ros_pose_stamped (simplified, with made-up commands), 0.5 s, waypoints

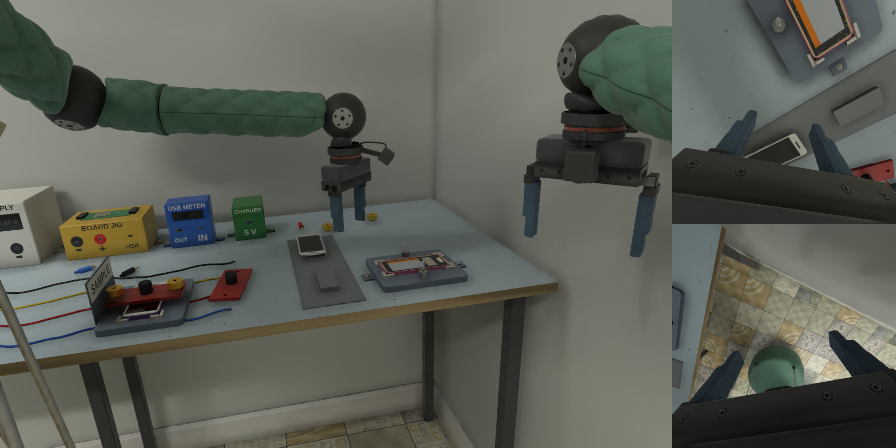R 700 -238 921, 0 0 -100, 0 -100 0, 110. L 769 206 844, 0 -1 -100, -99 -12 0, 68. Base. Camera 113 -374 1131, 69 65 -32, 67 -74 -6
right_pose: {position: {x: 0.7003, y: -0.2379, z: 0.9206}, orientation: {x: 1.000, y: 0.000, z: -0.001, w: 0.000}}
right_gripper: {position: 0.1100}
left_pose: {position: {x: 0.7688, y: 0.2057, z: 0.8444}, orientation: {x: 0.747, y: -0.664, z: 0.004, w: 0.003}}
left_gripper: {position: 0.0683}
base: {forward: 0.0000, left: 0.0000, turn_left: 0.000}

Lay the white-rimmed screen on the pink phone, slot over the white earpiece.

right_pose: {position: {x: 0.7003, y: -0.2375, z: 0.9207}, orientation: {x: 1.000, y: 0.000, z: -0.001, w: 0.000}}
left_pose: {position: {x: 0.7698, y: 0.3188, z: 0.8371}, orientation: {x: 0.469, y: -0.883, z: 0.000, w: 0.003}}
